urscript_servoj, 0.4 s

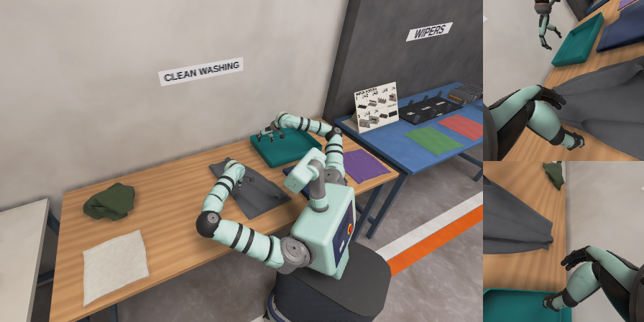R joints 85 96 -46 103 111 -81 26, 588 -369 194, 11 -24 -96, 90 44 0, 61, tips 13 3 104, 18 76 105, 4 76 105. L joints 126 56 -84 107 116 -60 38, 517 -10 173, 0 0 -100, -52 86 0, 61, tips 12 -3 105, 18 -76 105, 3 -76 105. Torso joints 116. Base. Camera -4 678 1064, 45 -61 -65, -81 -58 -2
servoj([1.4769, 1.6743, -0.7942, 1.7933, 1.9434, -1.4123, 0.4520]) # right
rq_move(63) # right
set_thumb([0.013, 0.003, 0.104]) # right
set_index([0.018, 0.076, 0.105]) # right
set_middle([0.004, 0.076, 0.105]) # right
servoj([2.2041, 0.9832, -1.4706, 1.8650, 2.0306, -1.0495, 0.6716]) # left
rq_move(62) # left
set_thumb([0.012, -0.003, 0.105]) # left
set_index([0.018, -0.076, 0.105]) # left
set_middle([0.003, -0.076, 0.105]) # left
set_torso([0.116])
set_base([0.000, 0.000, 0.0000])

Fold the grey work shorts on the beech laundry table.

servoj([1.4934, 1.6469, -0.8006, 1.7865, 1.9317, -1.4369, 0.4734]) # right
rq_move(62) # right
servoj([2.1871, 0.9974, -1.4668, 1.8617, 2.0361, -1.0446, 0.6463]) # left
rq_move(61) # left
set_thumb([0.012, -0.002, 0.105]) # left
set_base([-0.033, -0.063, 0.0032])
